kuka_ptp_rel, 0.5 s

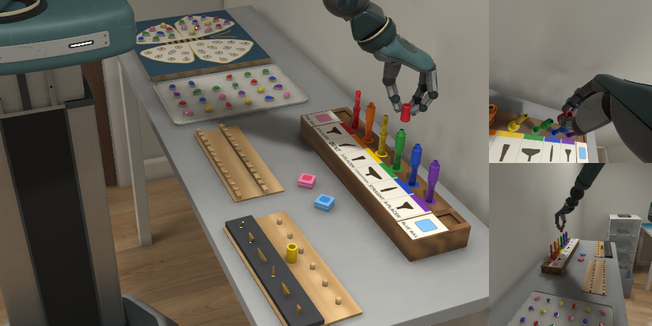R joints -67 53 86 2 0, 312 624 182, 1 3 -100, 39 92 3, 8, tips 15 35 124, 21 58 125, 4 59 125. Torso joints 776. Base. Camera 1197 3 747, -79 29 -55, 35 94 -1

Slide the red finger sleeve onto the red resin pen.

PTP_REL {A1 0.05, A2 0.06, A3 -0.09, A4 0.04, A5 -0.02}
GRIP(0.0)
SET_base({forward -129.8, left 0.0, turn_left -0.02})
